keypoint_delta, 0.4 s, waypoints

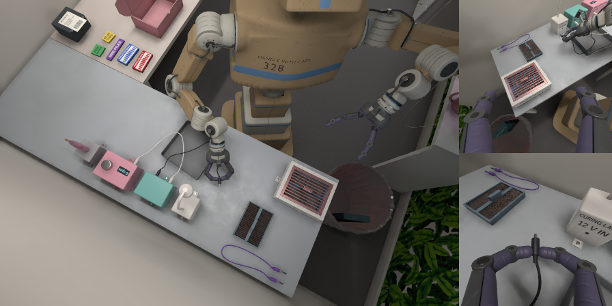R -22 1016 149, 5 66 -75, -100 0 -7, 7, tips 0 -12 130, 0 12 130. L 399 778 253, -51 73 -45, -58 9 81, 126, tips 0 75 146, 0 -74 147. Base. Camera 1087, 2 97 26, 100 -2 0

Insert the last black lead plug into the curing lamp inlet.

R464515487417502503433502521t500513491i500480486 L500500500 B500500500
